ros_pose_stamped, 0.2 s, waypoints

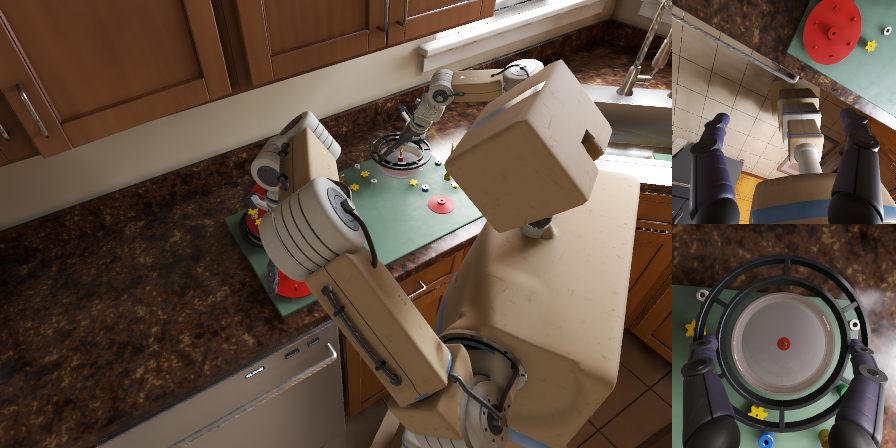R 458 -594 68, 41 -22 -88, -46 -89 0, 126, tips 0 -81 142, 0 82 142. L 398 96 268, 0 0 -100, 0 -100 0, 126, tips 0 75 146, 0 -74 147. Base. Camera 31 528 917, 37 -60 -70, -87 -49 -4
right_pose: {position: {x: 0.4581, y: -0.5939, z: 0.0677}, orientation: {x: 0.943, y: -0.232, z: 0.233, w: 0.058}}
right_gripper: {position: 0.1261}
right_thumb: {thumb_x: 0.0000, thumb_y: -0.0813, thumb_z: 0.1417}
right_index: {index_x: 0.0000, index_y: 0.0817, index_z: 0.1419}
left_pose: {position: {x: 0.3981, y: 0.0963, z: 0.2676}, orientation: {x: -1.000, y: 0.000, z: 0.001, w: 0.001}}
left_gripper: {position: 0.1261}
left_thumb: {thumb_x: 0.0000, thumb_y: 0.0746, thumb_z: 0.1460}
left_index: {index_x: 0.0000, index_y: -0.0740, index_z: 0.1466}
base: {forward: 0.0000, left: 0.0000, turn_left: 0.000}

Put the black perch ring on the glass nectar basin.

right_pose: {position: {x: 0.4562, y: -0.5920, z: 0.0529}, orientation: {x: 0.943, y: -0.230, z: 0.236, w: 0.056}}
right_thumb: {thumb_x: 0.0000, thumb_y: -0.0587, thumb_z: 0.1488}
right_index: {index_x: 0.0000, index_y: 0.0440, index_z: 0.1514}
left_pose: {position: {x: 0.3982, y: 0.0968, z: 0.2674}, orientation: {x: -1.000, y: 0.000, z: 0.001, w: 0.001}}
